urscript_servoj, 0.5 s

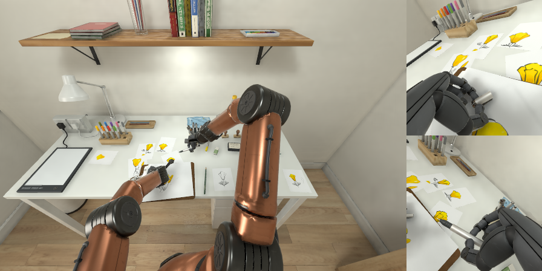R joints 48 31 15 107 30 2 -40, 484 -404 155, 8 33 -94, 89 -44 -8, 2, tips 14 28 91, 16 45 92, 5 38 52, -9 36 48. L joints -31 98 8 49 82 -35 -46, 578 -249 6, 13 -38 -91, -94 -33 0, 2, tips 15 -26 91, 17 -45 91, 5 -37 55, -8 -34 50. Torso joints 134. Camera 39 -59 769, 52 -52 -68, -71 -71 0
servoj([0.8387, 0.5473, 0.2600, 1.8681, 0.5208, 0.0410, -0.7068]) # right
rq_move(250) # right
set_thumb([0.014, 0.028, 0.091]) # right
set_index([0.016, 0.045, 0.092]) # right
set_middle([0.005, 0.038, 0.052]) # right
set_ring([-0.009, 0.036, 0.048]) # right
servoj([-0.5368, 1.7042, 0.1386, 0.8622, 1.4384, -0.6032, -0.7991]) # left
rq_move(248) # left
set_thumb([0.015, -0.026, 0.091]) # left
set_index([0.017, -0.045, 0.091]) # left
set_middle([0.005, -0.037, 0.055]) # left
set_ring([-0.008, -0.034, 0.050]) # left
set_torso([0.134])

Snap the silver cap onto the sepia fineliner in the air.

servoj([0.8372, 0.5473, 0.2588, 1.8680, 0.5210, 0.0408, -0.7064]) # right
rq_move(254) # right
set_thumb([0.015, 0.034, 0.088]) # right
set_index([0.017, 0.039, 0.089]) # right
set_ring([-0.009, 0.035, 0.048]) # right
servoj([-0.6119, 1.5207, 0.0098, 1.1970, 0.9469, -0.5970, -0.2834]) # left
rq_move(255) # left
set_thumb([0.015, -0.035, 0.087]) # left
set_index([0.017, -0.039, 0.088]) # left
set_middle([0.005, -0.038, 0.053]) # left
set_ring([-0.008, -0.035, 0.048]) # left
